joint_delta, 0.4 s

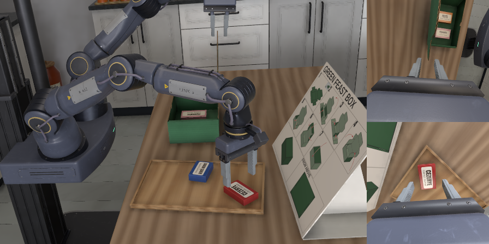R joints 7 60 -39 30 15 87 24, 632 -433 69, 0 0 -100, -77 -64 0, 72. L joints 1 49 41 30 -35 111 -70, 587 163 274, -6 -26 -96, -100 -3 7, 32. Torso joints 414. Base. Camera 615 -1375 699, -11 89 -45, 99 8 -8

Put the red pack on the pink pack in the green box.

R506519507527501453497500 B500500500
